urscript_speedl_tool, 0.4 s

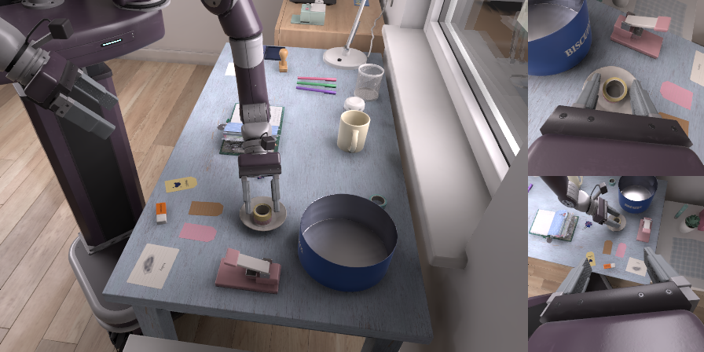R -271 390 591, 67 73 10, 23 -8 -97, 94. L 4 660 625, 8 66 -75, -99 0 -11, 53. Camera 706, 1 67 74, 100 -1 0

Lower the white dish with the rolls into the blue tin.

speedl(in_tool([0.000, 0.000, 0.000, 0.00, 0.00, 0.00]), a=5) # right
rq_move(0) # right
speedl(in_tool([0.000, -0.001, -0.014, 0.00, 0.00, 0.00]), a=5) # left
rq_move(110) # left
